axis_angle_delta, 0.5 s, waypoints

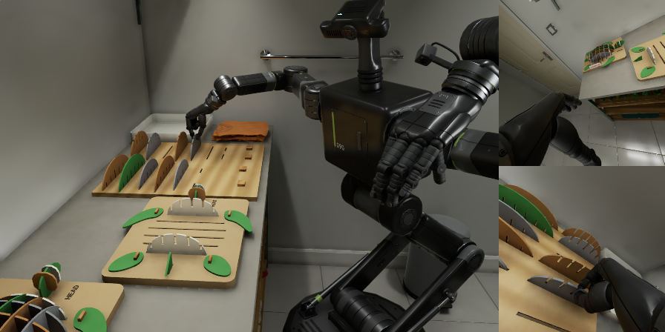R 371 -578 877, 7 -5 -100, 81 -57 8, 0, tips 15 38 124, 16 53 126, 6 44 72, -10 40 64, -22 39 58. L 376 471 1110, 0 0 -100, -100 0 0, 96, tips 15 12 123, 21 -106 124, 4 -106 125, -13 -107 122, -28 -104 102. Base. Camera 818 863 1362, -39 -84 -38, -90 43 -1

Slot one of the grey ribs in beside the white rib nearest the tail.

right position: 1.0 2.4 7.0; rotation: 0.00 -0.02 1.00 3.4; thumb: 0.0 0.4 -0.1; index: 0.0 -0.4 -0.1; middle: 0.0 0.0 -0.3; ring: 0.0 0.1 -0.3; little: 0.1 0.1 -0.2
left position: 0.0 0.0 0.0
base: 0.0 0.0 0.0
